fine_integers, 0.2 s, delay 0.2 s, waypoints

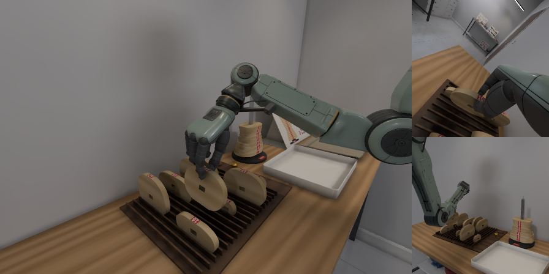R 542 211 183, 11 10 -99, 16 98 11, 2, tips 19 40 148, 22 69 150, 8 53 77, -13 50 68. Camera 285 552 416, 57 -76 -31, -81 -59 -2
54151,21117,18311,2579,30278,1628,208,1909,3987,14803,2153,6882,15007,822,5327,7671,-1343,5034,6828

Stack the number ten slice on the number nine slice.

55755,18610,22294,3751,28443,3849,0,2158,5937,14147,2449,4994,14274,822,5428,7586,-1343,5226,6751
